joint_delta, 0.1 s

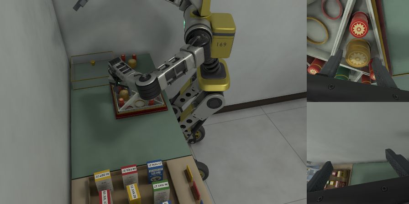R joints 112 4 -74 60 94 -56 41, 570 139 1270, 51 70 -50, 52 -71 -47, 110. L joints 78 50 -96 105 89 -70 -52, 412 169 819, -6 -21 -98, 96 -27 0, 61. Torso joints 376. Base. Camera 175 1198 1720, 6 -73 -68, -100 -7 0

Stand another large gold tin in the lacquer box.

R500501500500500500500500 L519479510509508475531500 B500500500
